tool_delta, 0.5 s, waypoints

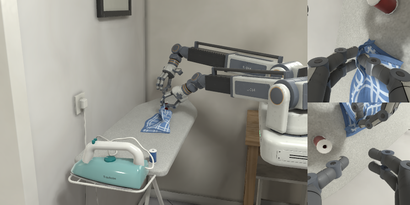R 46 443 1812, -39 81 -44, -47 -58 -66, 30, tips 0 -24 145, 12 23 147, -12 23 147. L 57 506 1729, -70 61 37, 66 75 0, 0, tips 0 8 144, 12 -7 146, -12 -8 146. Camera 1451, 0 28 96, 100 0 0

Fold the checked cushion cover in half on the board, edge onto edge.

R500500500500500500499t500500500i500499500m500500500 L493524501t500489495i500509496m500511496
